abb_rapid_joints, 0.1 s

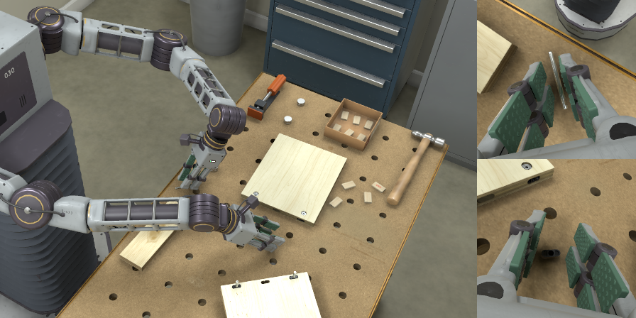R joints 71 -6 -42 34 -126 49 -21, 875 92 31, 56 53 -64, 69 -73 0, 36. L joints 74 37 -67 80 101 -101 90, 594 149 27, -30 -32 -90, -73 69 0, 18. Torso joints 273. Camera 1207 -827 1373, -29 61 -74, 88 48 5
T_ROB_R: MoveAbsJ [70.8,-6.1,-41.9,33.6,-126.2,48.9,-21.2], vmax, fine, tool0;
T_ROB_R: g_MoveTo 36.3;
T_ROB_L: MoveAbsJ [73.9,36.9,-67.1,79.7,101.0,-101.2,90.3], vmax, fine, tool0;
T_ROB_L: g_MoveTo 18.4;
Set_torso [272.5];

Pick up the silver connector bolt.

T_ROB_R: MoveAbsJ [70.9,-6.3,-41.9,33.1,-126.0,48.7,-21.5], vmax, fine, tool0;
T_ROB_L: MoveAbsJ [73.7,37.0,-67.2,79.6,100.9,-101.0,90.0], vmax, fine, tool0;
